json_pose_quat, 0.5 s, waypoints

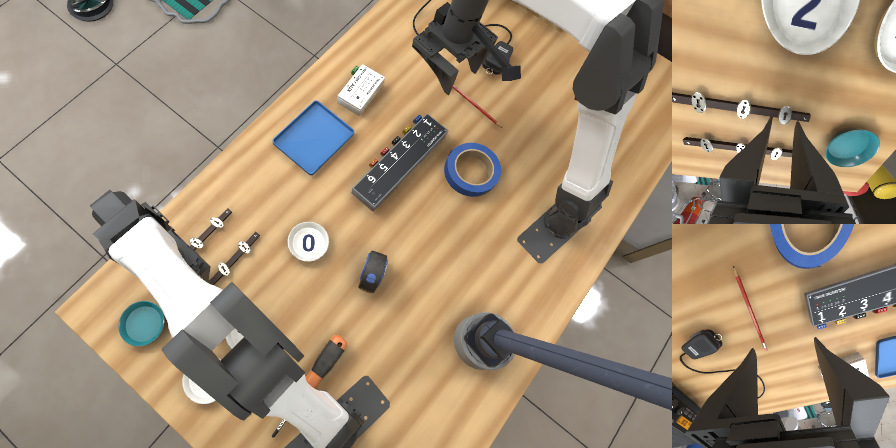R 397 -295 115, -4 -1 -100, -3 100 0, 75. L 404 340 33, 0 0 -100, -14 99 0, 30. Camera 161 273 849, 21 -24 -95, -64 -77 5
{"right": {"position": [0.397, -0.295, 0.115], "rotation": [0.018, 0.015, -1.000, 0.002], "gripper": 0.075}, "left": {"position": [0.404, 0.340, 0.033], "rotation": [0.001, 0.073, -0.997, 0.001], "gripper": 0.030}}

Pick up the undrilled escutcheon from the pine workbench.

{"left": {"position": [0.404, 0.340, 0.019], "rotation": [-0.003, 0.070, -0.998, -0.002]}}
